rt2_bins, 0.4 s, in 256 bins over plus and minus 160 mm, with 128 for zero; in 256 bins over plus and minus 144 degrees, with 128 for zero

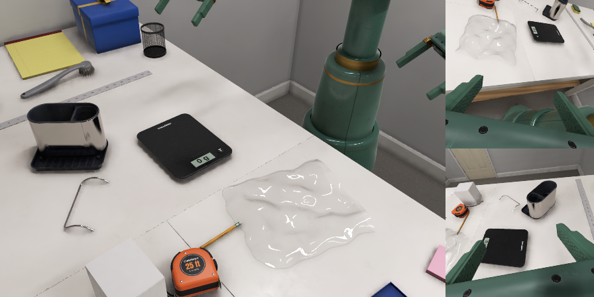R 129 -493 290, 72 -42 -55, -50 -87 1, 110. L 255 79 223, 23 -76 -61, -92 -38 12, 110. Camera 1116 -276 705, -76 -8 -65, -11 99 1

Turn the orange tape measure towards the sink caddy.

0 197 166 146 108 125 153 0 128 128 128 128 128 128 0
